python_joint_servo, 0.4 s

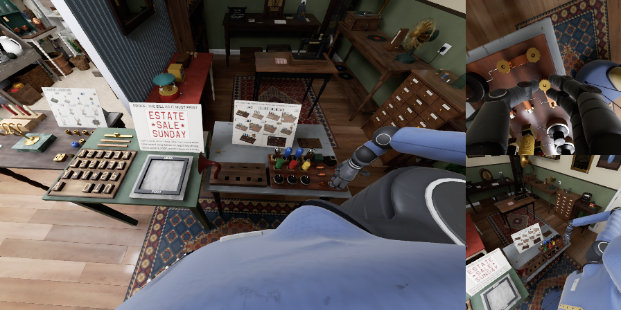R joints 88 107 -123 118 -58 -15 -37, 288 -702 71, 0 0 -100, -69 72 0, 14, tips 0 -19 177, 15 18 178, -15 17 179. Torso joints 845. Base. Head -20 54. Camera 120 -36 874, 55 -19 -81, -34 -94 -1
arm.servo_j([1.536, 1.867, -2.149, 2.054, -1.011, -0.265, -0.653])
arm.gripper.move(0.014)
arm.move_thumb(0.000, -0.019, 0.177)
arm.move_index(0.015, 0.018, 0.178)
arm.move_middle(-0.015, 0.017, 0.179)
torso.move(0.845)
base.move(0.000, 0.000, 0.000)
head.move(-0.350, 0.949)

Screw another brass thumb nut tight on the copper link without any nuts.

arm.servo_j([1.597, 1.883, -2.192, 2.050, -1.031, -0.273, 0.140])
arm.gripper.move(0.000)
arm.move_thumb(0.000, -0.010, 0.173)
arm.move_index(0.015, 0.013, 0.176)
arm.move_middle(-0.015, 0.012, 0.176)
torso.move(0.846)
